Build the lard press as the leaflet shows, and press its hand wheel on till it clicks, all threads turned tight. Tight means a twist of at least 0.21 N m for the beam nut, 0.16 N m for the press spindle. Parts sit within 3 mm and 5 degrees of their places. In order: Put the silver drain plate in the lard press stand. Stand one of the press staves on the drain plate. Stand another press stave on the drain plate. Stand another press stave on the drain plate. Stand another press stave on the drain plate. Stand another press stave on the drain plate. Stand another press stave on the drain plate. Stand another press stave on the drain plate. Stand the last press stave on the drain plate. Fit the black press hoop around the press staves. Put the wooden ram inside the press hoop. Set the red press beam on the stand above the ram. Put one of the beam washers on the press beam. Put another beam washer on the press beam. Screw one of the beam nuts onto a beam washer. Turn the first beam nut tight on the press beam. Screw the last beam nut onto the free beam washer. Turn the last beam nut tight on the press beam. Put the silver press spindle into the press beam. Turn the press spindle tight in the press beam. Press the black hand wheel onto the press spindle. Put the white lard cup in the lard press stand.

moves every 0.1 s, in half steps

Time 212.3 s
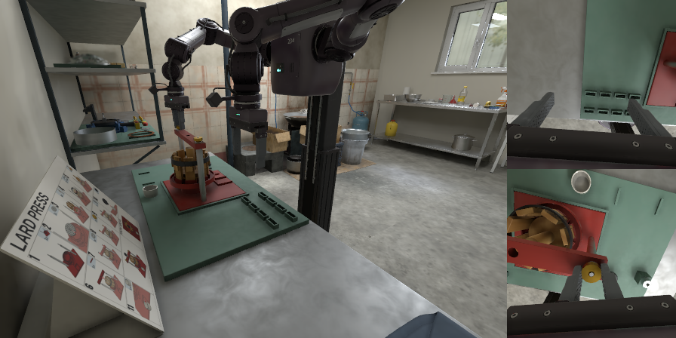C521 R422547492500600500430500571027e446449558 L496548394500600500448500585110e567455400

R502498502498606500500
R500498502498608500500
R500498502500608500500
R500498502500610500500e500506494
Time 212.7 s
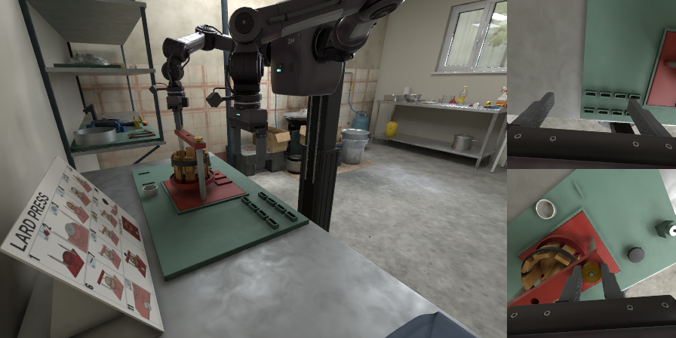C521 R422547492500600500504500600027e444456559 L497548394500600500448500585110e567455400

R500498502500610500500
R500498502500608500500e502498492
R502498504500608500500
R502498504500608500500e500502496
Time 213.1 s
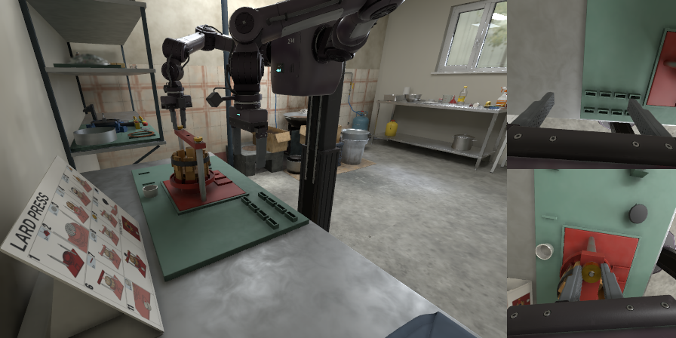C521 R422547491500600500577500563027e444456559 L497548394500600500448500585110e567455400

R502498504500608500500e502496494
R502498504500610500500e502498492
R502498504500610500500e502500492
R502498504500608500500e500504496
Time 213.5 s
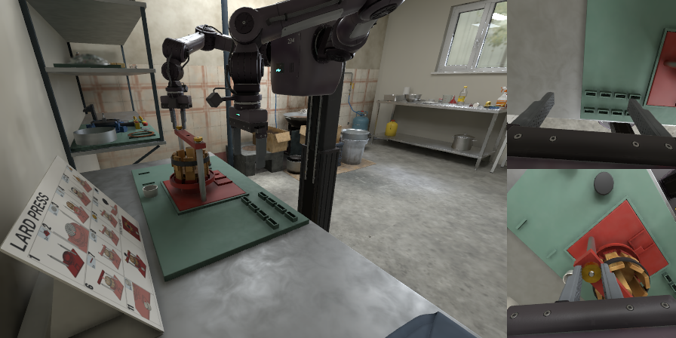C521 R422547491500600500599500484027e444455559 L496548394500600500448500585110e567455400

R502498504500608500500e500504494
R502498504500602500500e502498490
R502498504500562500500
R502498504500522500500
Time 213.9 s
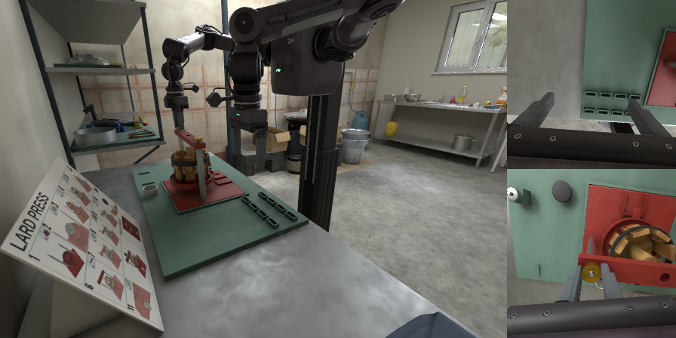C521 R422547492500600500568500427027e444455559 L496548394500600500448500585110e567455400

hold
hold
R502498502500504500510
hold
hold
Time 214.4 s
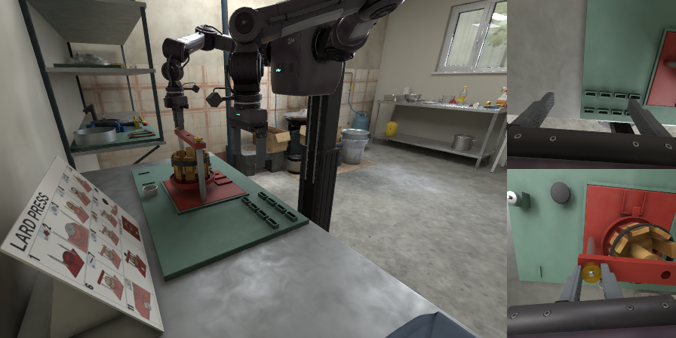C521 R422547492500600500566500425032e444455559 L496548394500600500448500585110e567455400

hold
R502492504500502500507
R500464506500498500500e506478500
R501438516500488500500e512452507
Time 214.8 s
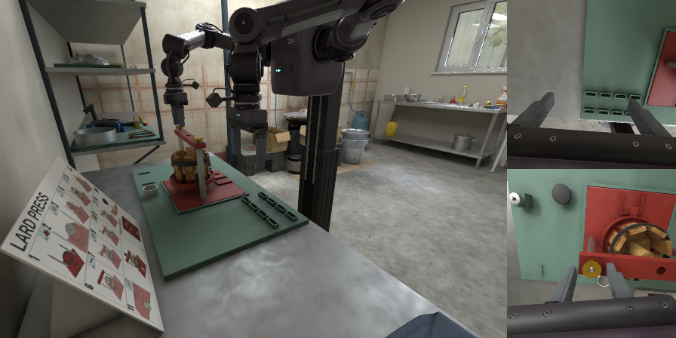C521 R422542492500600500567500426044e444453560 L496548394500600500448500585110e567455400

R496450550500454500500e512450536
R494480586500418500493
R491510603500402500500
R489530605500398500500
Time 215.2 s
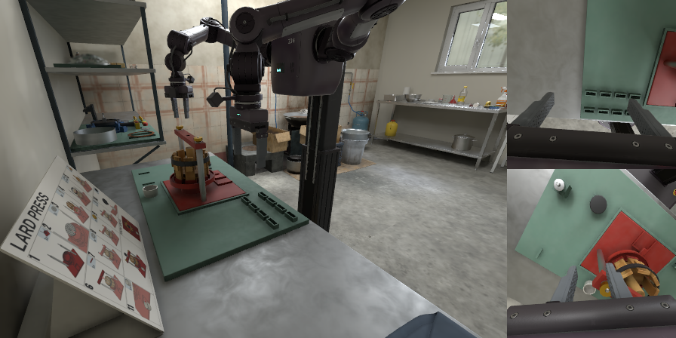C521 R420540510500600500598500479037e446445574 L497548394500600500448500585110e567455400

R489546603500398500500e503520574
R491554601500398500507e501542574
R492562598500398500500e503556572
R492570596500402500500e509550566
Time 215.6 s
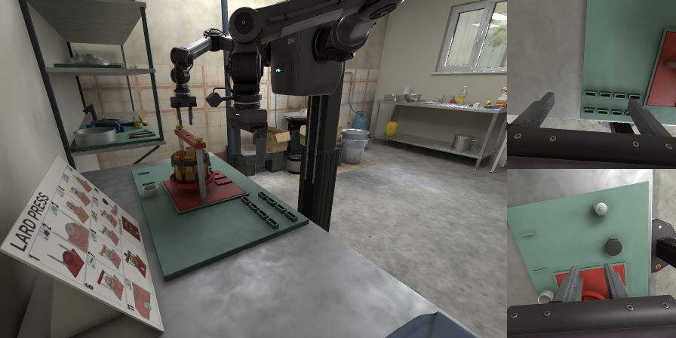C521 R417553532500600500584500554037e447453592 L496548394500600500448500585110e567455400

R494578594500406500500e511556556
R494584586500412502500e512564551
R493594574500424502500e510564536
R495598560500438502500e505556518
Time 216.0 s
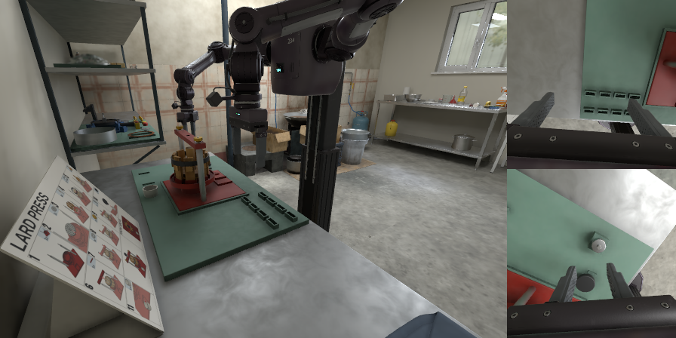C521 R415573550500600500537500593044e450466604 L496548394500600500448500585110e567455400

R498588538500458502500
R501568518500480500500
R502536506500492500500
hold
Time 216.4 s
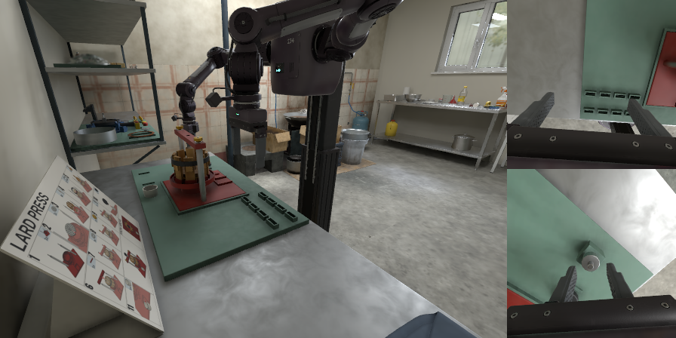C521 R415586554500600500522500597044e450472604 L496548394500600500448500585110e567455400

hold
R502498502
R502502502
R500518498
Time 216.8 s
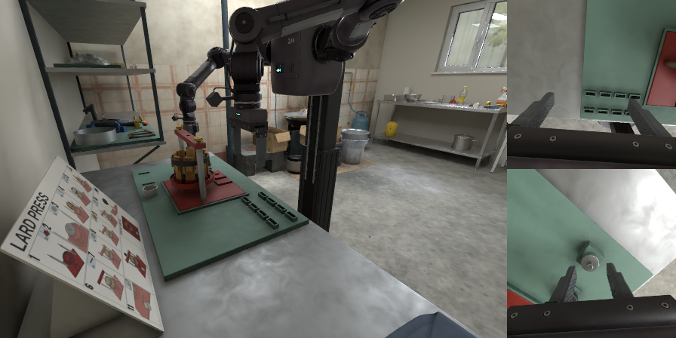C521 R415586554500600500523500597044e450472604 L496548394500600500448500585110e567455400

R500534496
R502542498
R502538500500502502460
R502522502500502502460
